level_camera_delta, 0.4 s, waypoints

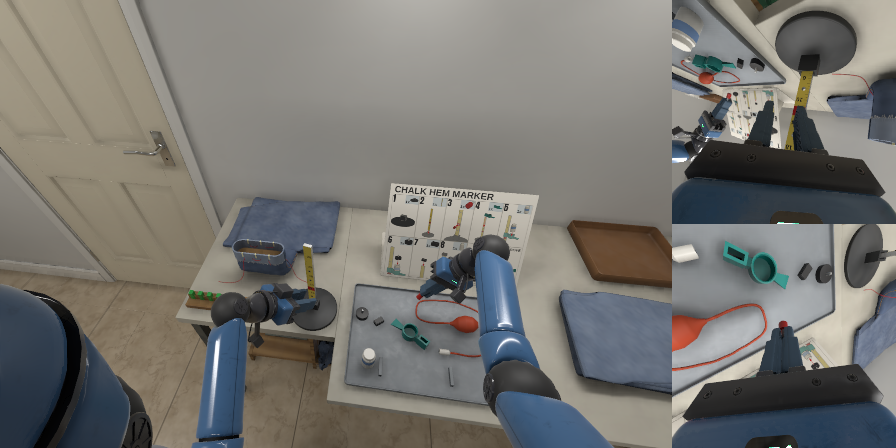R 249 764 475, -46 89 9, -86 -46 19, 4. L -78 732 430, 61 62 49, -68 9 73, 30. Base. Camera 1671, 0 72 69, 100 0 0

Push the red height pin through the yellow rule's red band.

R425478457480507560499 L575483455521549476500 B500500500
